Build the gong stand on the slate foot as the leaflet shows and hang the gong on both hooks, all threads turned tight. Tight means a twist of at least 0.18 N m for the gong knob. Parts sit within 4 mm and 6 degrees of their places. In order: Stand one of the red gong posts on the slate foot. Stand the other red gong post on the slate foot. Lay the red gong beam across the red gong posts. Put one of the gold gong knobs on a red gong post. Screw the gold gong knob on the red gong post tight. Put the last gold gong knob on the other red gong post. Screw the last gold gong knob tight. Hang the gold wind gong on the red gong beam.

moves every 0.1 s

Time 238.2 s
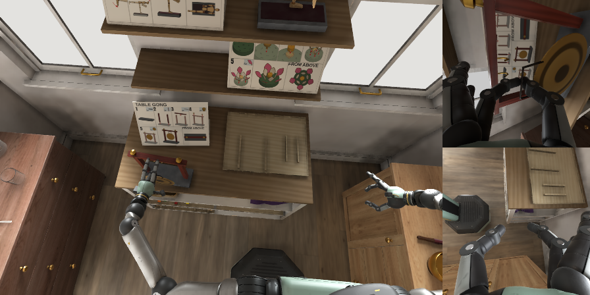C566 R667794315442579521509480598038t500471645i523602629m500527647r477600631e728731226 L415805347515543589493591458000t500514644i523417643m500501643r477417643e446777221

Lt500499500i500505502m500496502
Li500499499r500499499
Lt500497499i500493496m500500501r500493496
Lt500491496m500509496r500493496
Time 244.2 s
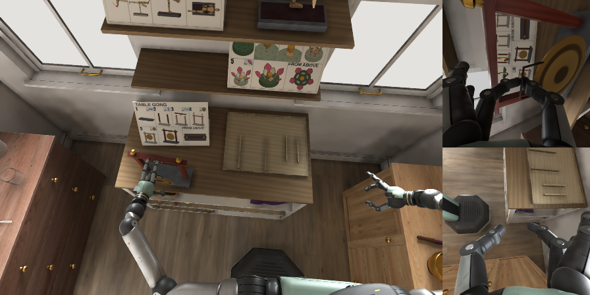C566 R667794315442579521509480598038t500471645i523602629m500527647r477600631e728731226 L415805347515543589493590458000t500514644i523417643m500501643r477416642e446777221

Lt500497499i500507503m500499501r500507503
Lt500499500i500503501m500496502r500504502
Li500495498r500497498
L501497499t500498499i500493497m500497501r500493497
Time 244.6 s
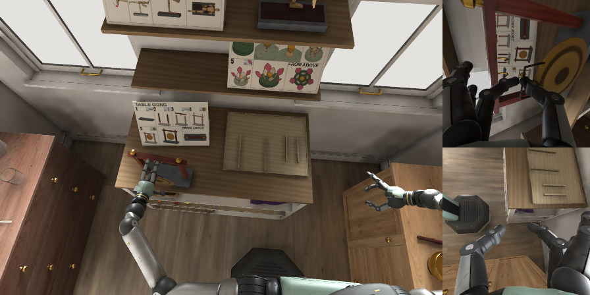C566 R667794315442579521509480598038t500471645i523602629m500527647r477600631e728731226 L415805347515543589493590458000t500516645i523419643m500498644r477419643e446777221

L501495501t500498499i500490495m500495501r500488493
L501493502t500499500i500487492m500490502r500487491
L502492502t500501500i500487491m500488502r500487491
L502492502t500499500i500487491r500489492
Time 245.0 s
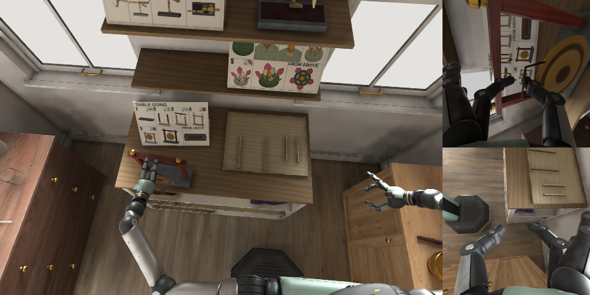C566 R667794315442579521509480598038t500471645i523602629m500527647r477600631e728731226 L415803349515543589493591458014t500519646i523405635m500488646r477403634e446776222

L502492502t500501499i500491493m500492500r500492494
L501492502501500500500t500498499m500496500
L501492502t500501498m500495500
L501492502t500498498m500498500r500499499
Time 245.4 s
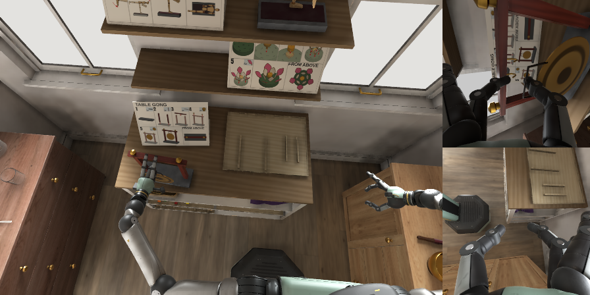C566 R667794315442579521509480598038t500471645i523602629m500527647r477600631e728731226 L415801350515542590493591459024t500523646i523398630m500482647r477398630e446776223

L502493502t500501498m500495500
L502493502t500499498m500497500
L502492502t500502498m500495500
L502493502t500500499m500497500
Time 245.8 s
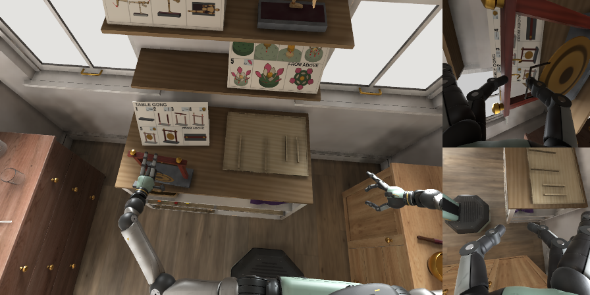C566 R667794315442579521509480598038t500471645i523602629m500527647r477600631e728731226 L416798352515542590493591459032t500527645i523398630m500477647r477397629e445774224

L502494502t500503499m500494500
L501494502t500501499m500496500
L501494502t500503499m500494500
L502495501m500497500
